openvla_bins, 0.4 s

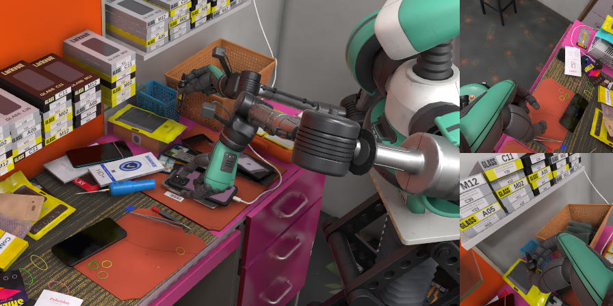R -116 -167 1952, -86 32 40, 15 -59 79, 16, tips 16 32 124, 24 64 125, 7 62 125, -10 43 56, -22 42 51. L -94 64 1602, -70 29 65, -7 -94 34, 13, tips 15 -27 124, 15 -66 125, 7 -44 75, -10 -40 66, -21 -39 59. Camera 1240, 8 -80 -60

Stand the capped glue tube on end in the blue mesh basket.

128 100 168 120 176 177 3 128 128 128 128 128 128 128 128 128 128 128 128 128 128 128 128 128 128 128 128 128 35 128 128 128 128 128 128 128 128 128 128 128 128 128 128 128
